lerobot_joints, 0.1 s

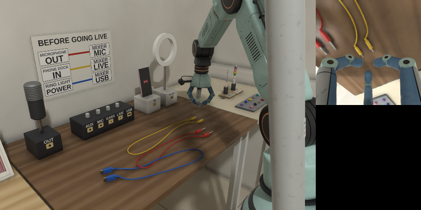R joints 33 23 99 8 50 26, 403 -268 70, -1 0 -100, 45 -89 0, 26, tips 0 -21 132, 18 10 132, -18 10 132. Torso joints 157. Base. Camera -166 620 493, 63 -68 -38, -73 -68 0
{"j1.pos": 32.9, "j2.pos": 22.6, "j3.pos": 98.8, "j4.pos": 7.9, "j5.pos": 49.7, "j6.pos": 26.0, "grip.pos": 18, "thumb_x.pos": 0.0, "thumb_y.pos": -21.3, "thumb_z.pos": 132.3, "index_x.pos": 18.0, "index_y.pos": 10.3, "index_z.pos": 132.4, "middle_x.pos": -18.2, "middle_y.pos": 10.3, "middle_z.pos": 132.4, "t1.pos": 156.8, "forward.pos": 0.0, "left.pos": 0.0, "turn_left.pos": 0.0}

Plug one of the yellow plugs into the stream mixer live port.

{"j1.pos": 32.0, "j2.pos": 24.7, "j3.pos": 98.2, "j4.pos": 8.0, "j5.pos": 48.1, "j6.pos": 34.8, "grip.pos": 18, "thumb_x.pos": 0.0, "thumb_y.pos": -21.1, "thumb_z.pos": 132.4, "index_x.pos": 18.5, "index_y.pos": 10.0, "index_z.pos": 132.5, "middle_x.pos": -18.0, "middle_y.pos": 10.5, "middle_z.pos": 132.5, "t1.pos": 156.8, "forward.pos": 0.0, "left.pos": 0.0, "turn_left.pos": 0.0}
